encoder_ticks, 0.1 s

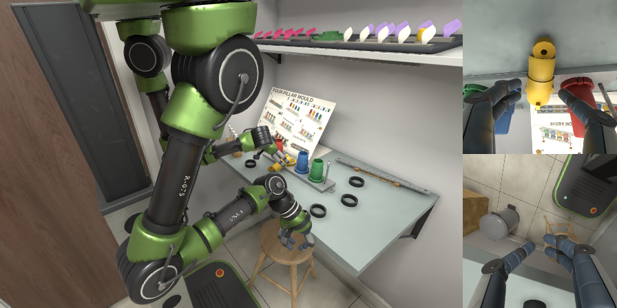R joints -8 -39 133 -41 -76 -104, 270 -270 860, 10 -3 -99, -46 89 -7, 13, tips 0 -16 146, 12 14 147, -12 14 147. L joints -34 -4 111 -51 -89 -64, 517 70 914, 58 -11 -81, 22 97 3, 58, tips 0 38 145, 12 -37 146, -12 -37 146. Torso joints 665. Base. Camera -102 -568 1484, 42 74 -52, 84 -53 -8
1956,1603,3562,1583,1178,865,13,0,-16,146,12,14,147,-12,14,147,1663,2003,3306,1464,1030,1323,58,0,38,145,12,-37,146,-12,-37,146,665,0,0,2048

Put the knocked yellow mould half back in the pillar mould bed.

1956,1603,3562,1582,1178,865,13,0,-16,146,12,14,146,-12,14,146,1669,2008,3280,1467,1052,1339,58,0,38,145,12,-37,146,-12,-37,146,665,0,0,2048
